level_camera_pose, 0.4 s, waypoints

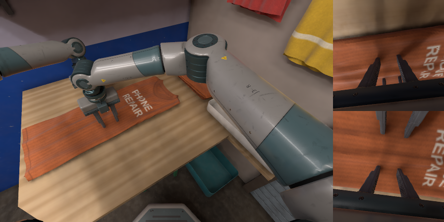R -247 522 375, -5 100 7, 83 0 56, 48. L -308 520 467, 21 93 -31, 83 0 56, 48. Base. Head 0 50. Camera 1348, 0 77 64, 100 0 0
R438631344495600507583500556048 L423630367521593469583500556048 B500500500 E500500

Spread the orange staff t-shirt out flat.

R438633344 L424632366
